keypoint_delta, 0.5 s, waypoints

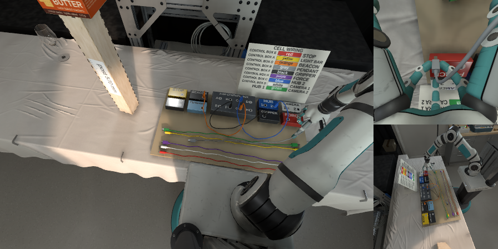R 625 797 432, 1 100 5, -45 -4 89, 113, tips 0 -118 127, 112 -36 130, 11 8 144, -36 50 148, -11 -7 144. Base. Camera 870, 0 88 47, 100 0 0

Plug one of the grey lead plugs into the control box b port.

R497482499494500515507501488t500500500i500500500m490492493r500500500l510508493 B500500500
